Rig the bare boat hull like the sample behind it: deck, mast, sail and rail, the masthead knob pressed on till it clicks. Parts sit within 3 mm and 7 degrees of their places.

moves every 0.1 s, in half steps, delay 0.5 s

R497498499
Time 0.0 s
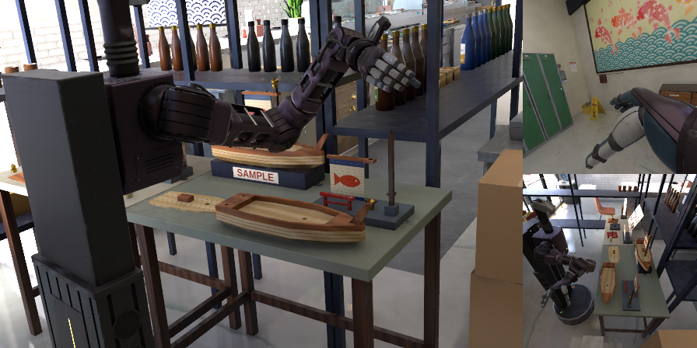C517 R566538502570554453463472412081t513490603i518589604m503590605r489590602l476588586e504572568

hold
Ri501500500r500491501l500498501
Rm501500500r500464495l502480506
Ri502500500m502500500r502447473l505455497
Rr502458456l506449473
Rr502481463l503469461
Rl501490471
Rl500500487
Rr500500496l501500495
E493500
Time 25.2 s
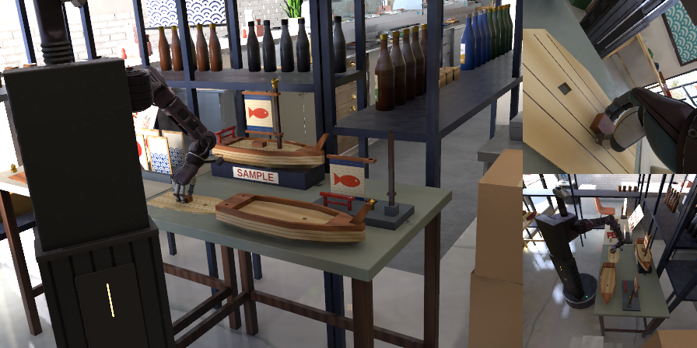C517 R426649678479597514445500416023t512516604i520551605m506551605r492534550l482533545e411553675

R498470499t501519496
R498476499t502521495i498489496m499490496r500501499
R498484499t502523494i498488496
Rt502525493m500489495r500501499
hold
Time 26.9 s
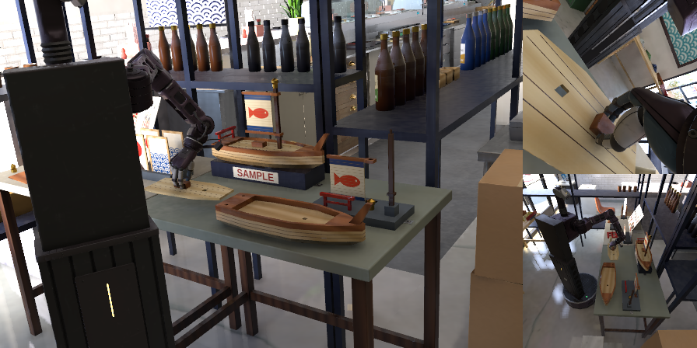C517 R426634675479597515445501416023t512516604i521551606m506551605r491536547l482535543e410538674

R570488407e580506500
R581498412e591522498
R585506414500502500500e595532496
R585508416t504525493e600536487
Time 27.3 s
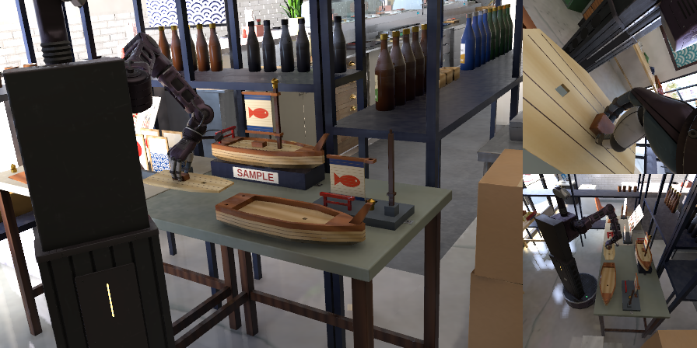C517 R429624661478596516444501417023t512516604i521551605m506551605r491536547l482535543e410527672

R585508416500502500500e602536481
R587508418e600538473
R591508422500500500500e596538468
R593508431500500500500e590538462
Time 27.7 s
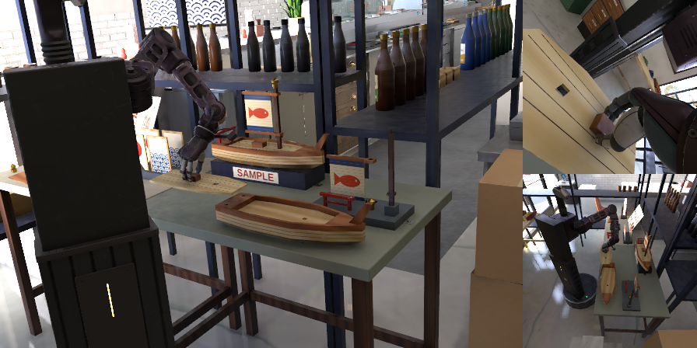C517 R442619640477596516443500418023t512516604i521551605m506551605r491536547l482535543e424526672

R600506445500502500500e588534454
R606506458e580534451
R606506477
R603506489501500498500e566522447
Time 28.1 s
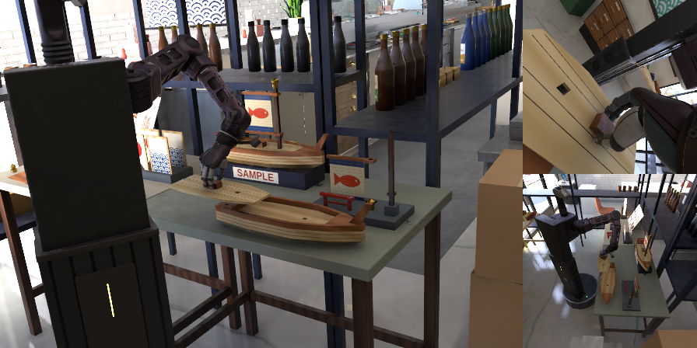C517 R459621624476596517442500419023t513516604i521551605m506551605r491536547l482535543e444532669

R586512497e559512447
R564520500e547514454
R535526501e533514466
R514524504e520512479
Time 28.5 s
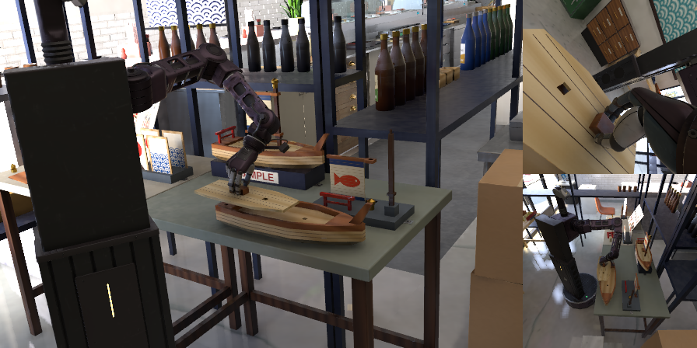C517 R479623613475595517441499419023t513516604i521551605m506551605r491536547l482535543e461539660

R501514503e512508489
Re505506496
R497500501
hold
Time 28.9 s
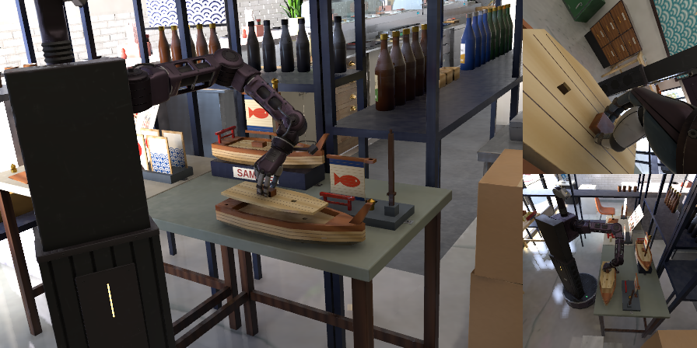C517 R496625611475595518441500419023t514516604i521551605m506551605r491536547l482535543e472543651

hold
hold
hold
hold
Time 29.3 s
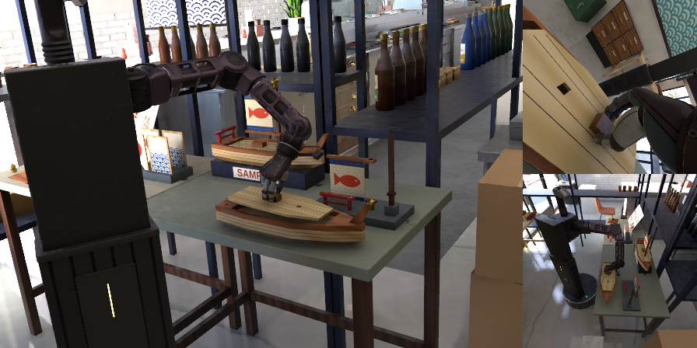C517 R498629612475595518441500419023t514516604i521551605m506551605r491536547l482535543e475544648

hold
R494498501
hold
hold
Rt501525493
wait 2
R499506494503500502500
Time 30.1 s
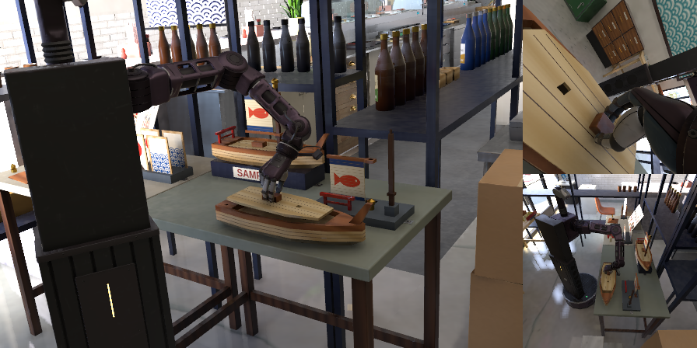C517 R498629612476595518441500419023t514516604i521551605m506551605r491536547l482535543e474544648

R502512489505502503500
R510512485
R516506482
R517504485
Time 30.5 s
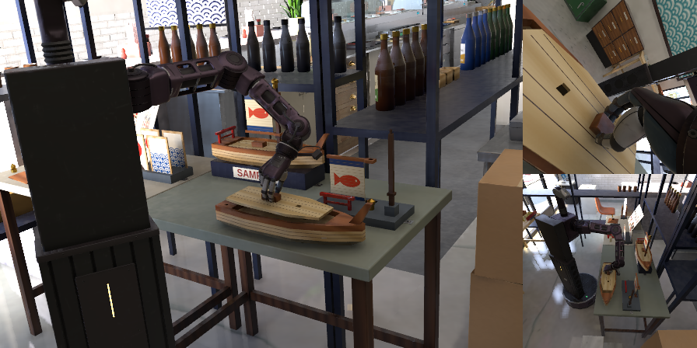C517 R498629612476595518441500419023t513516604i521551605m506551605r491536547l482535543e474544648

R512506489
R506510494499500497500
R501514498498498496500
R497514501495498492500
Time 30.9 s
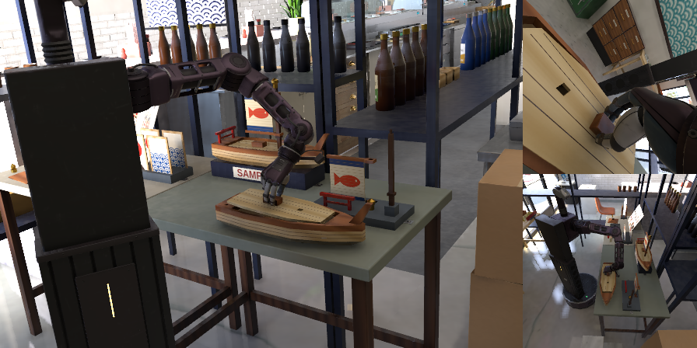C517 R500631610474594520441501420023t512516604i521551605m506551605r491536547l482535543e477545646

R497514501495500492500
R494512501495500492500
R494510501494500494500
R494506501
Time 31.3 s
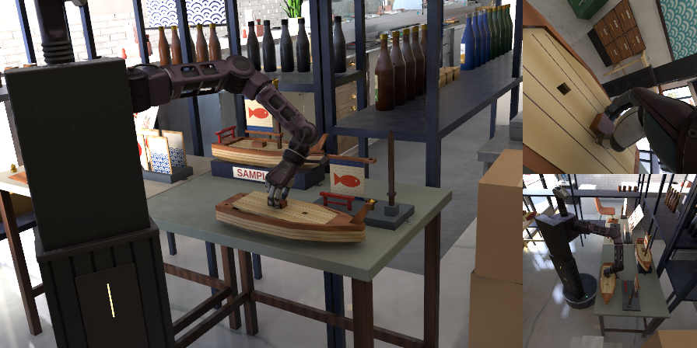C517 R502632608475595520440501420023t513516604i521551605m506551605r491536547l482535543e479547642

R496502502
hold
hold
R497498501
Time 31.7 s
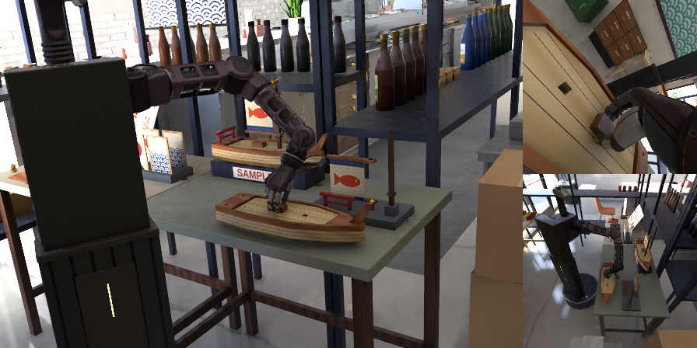C517 R502636608479596517441501419023t513516604i520551605m506551605r491536547l482535543e479547643

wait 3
Rt502515497i499493498m499493497
Rt500503500i500499500m500499500
Rt500498500i500502500m500502500
Rt500497500i500504500m500504500
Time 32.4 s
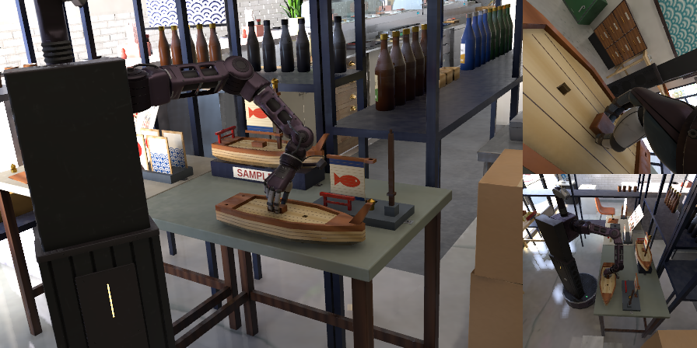C517 R502636608480597516441501419022t513516604i520551605m506551605r491536547l482535543e478548644

Rt500494500i500511500m500511500r500499501l500500501
Rt500492499i500516499m500514500l501498502
R498500499t500497500i500516499m500510500r500499505l500498504
Rt500502500i499510499m499505500r500499504l500499503
Ri499501500
Rt500503500i499497501r500500504l500500501
Ri500496501r500500504l500500501
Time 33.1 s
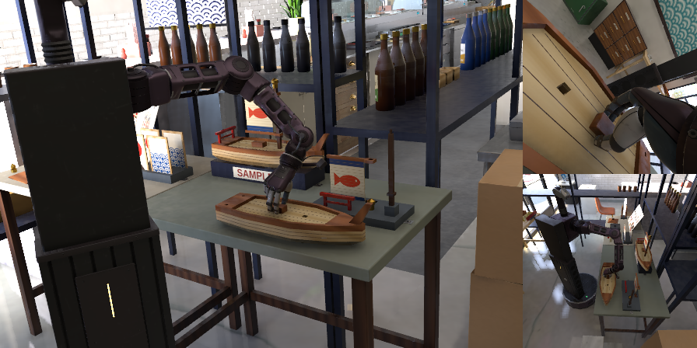C517 R502636608480597516441501419032t513512605i521556605m506557605r492536547l482535543e478547644

R497498501l500500501
Ri500497500l501500501
Rl501500501
R498488499l500500501
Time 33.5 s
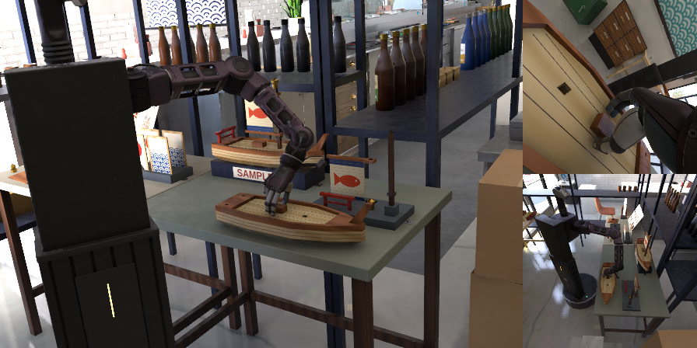C517 R502636608480597516441501419046t513510605i520571605m505567605r492534551l482533546e478548643

R501472498l500500501
R504448493499498497500l500500502
R507430488499494494500i500501500
R512428477494484487500
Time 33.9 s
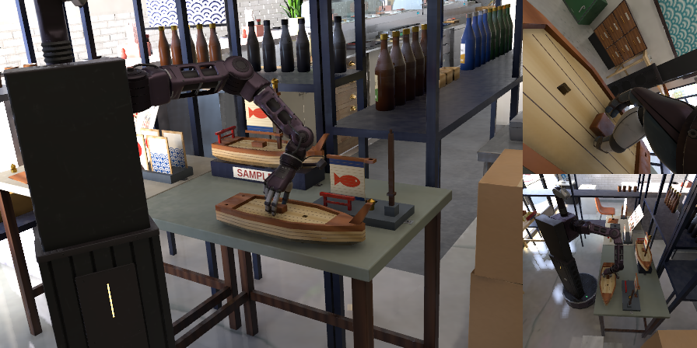C517 R502636608480597516441501419043t513511604i520567606m505567605r492534555l482533548e478548643

R517438466491476480500
R520448461490470475500
R521452459490470475500
R519454458488468474500e475478522
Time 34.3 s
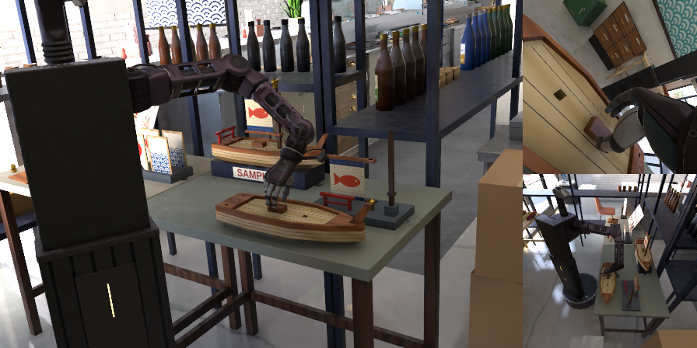C517 R503630607481597515442501419042t513512604i520566605m505567605r492534555l482533550e477546646

R519454458488470474500
R523456460488468474500
R528460463491470473500
R533468469492468471500
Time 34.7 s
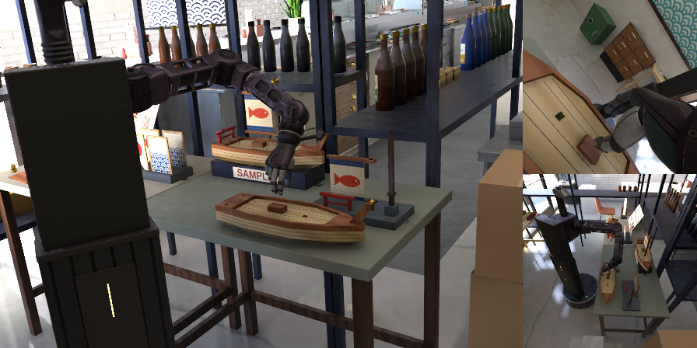C517 R507618601493599508456504410043t513512604i520567605m505567605r492534555l482533550e470542653

R540476473495468471500
R547484478496468472500
R552490481498470473500
R549494486500474474500
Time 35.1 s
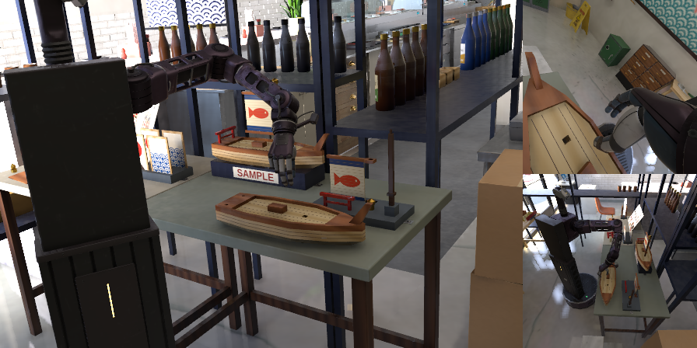C517 R511610593507600502474504404043t513512604i520567605m505567605r492534555l482533550e466538656

R543498492500478477500
R533500492502482482500e526470462
R534502491501482484500e520514484
R546502491504476479500e513560506
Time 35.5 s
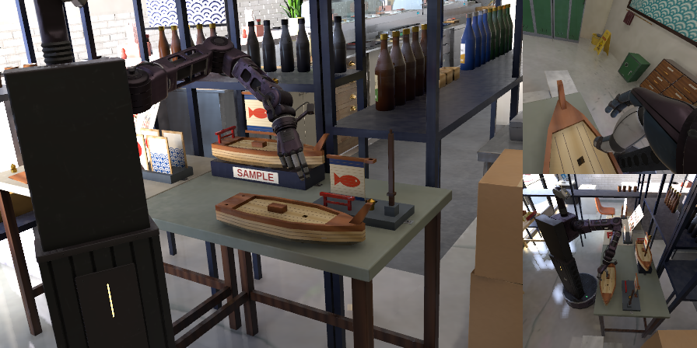C517 R520605588525597502496503400043t513512604i520567605m505567605r492534555l482533550e467533655

R559502492505470473500
R566500489506468471500
R564500488508468472500
R563500490511468471500
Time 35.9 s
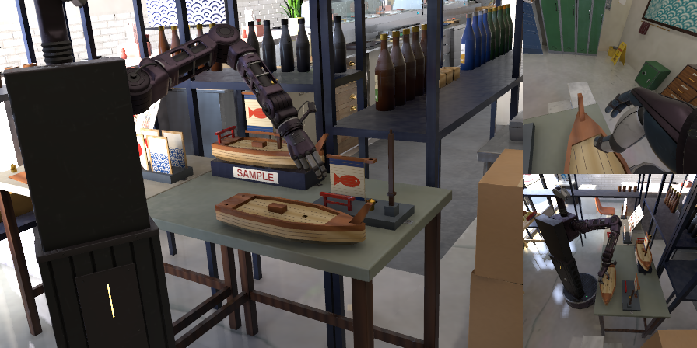C517 R529605586538592507512503401043t513512604i520567605m505567605r492534555l482533550e472525647

R560504495513468472500
R557508503514468473500
R555514511516468475500
R553518521518466476500
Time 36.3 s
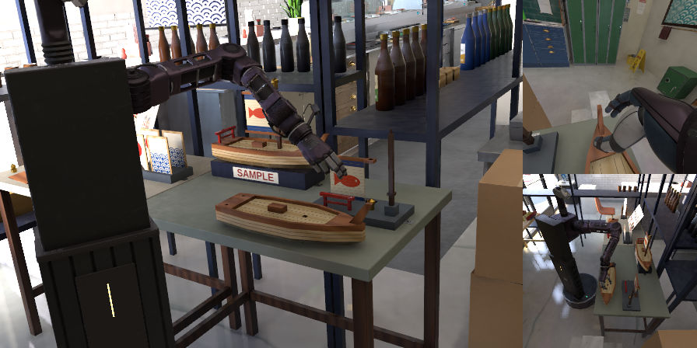C517 R540605584550585517529502404043t513512604i520567605m505567605r492534555l482533550e475538647

R549522528518468476500
R546526536519468477500
R544528539520468479500
R543528541520468479500
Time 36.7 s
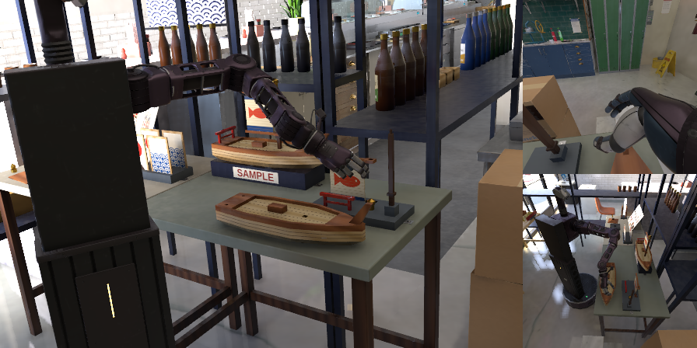C517 R554606584559572537551502414043t513512604i520567605m505567605r492534555l482533550e482545638

R539526539517472480500
R537526542514478485500
R530524542510486492500
R523518538506492494500
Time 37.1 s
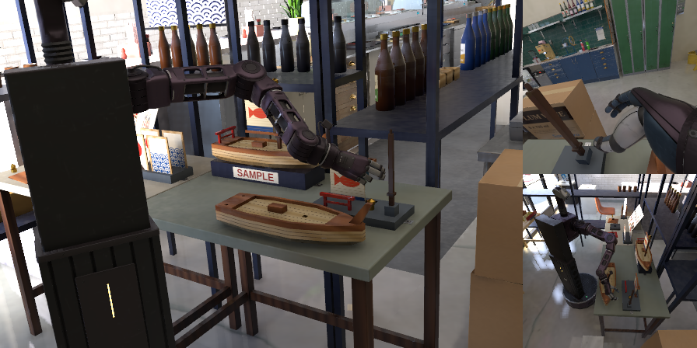C517 R564609588560559554566502425043t513512604i520567605m505567605r492534555l482533550e488549627

R514510527
hold
R499500506
hold
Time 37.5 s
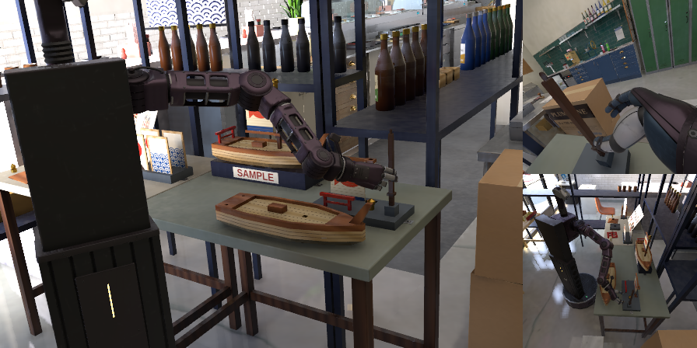C517 R572615596555545570579500439043t513512604i520567605m505567605r492534555l482533550e491555614

hold
hold
hold
hold
